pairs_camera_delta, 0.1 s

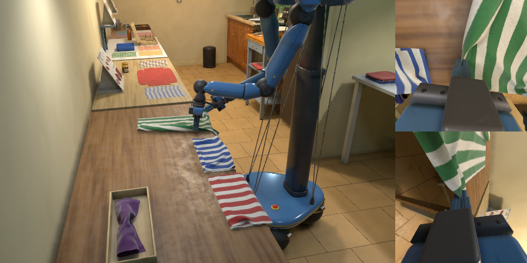R 38 -126 1966, -86 51 4, -47 -76 -45, 5. L -10 -20 1734, -12 91 39, 0 -40 92, 2. Base. Camera 1540, -2 -91 -42

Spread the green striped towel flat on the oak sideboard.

R: position x=+0 y=+0 z=+0 grip=-5 | L: position x=+0 y=-9 z=-9 rotation rx=-0.6 ry=+0.1 rz=-0.1 grip=-2 | base forward=+0 left=+0 turn_left=+0.0
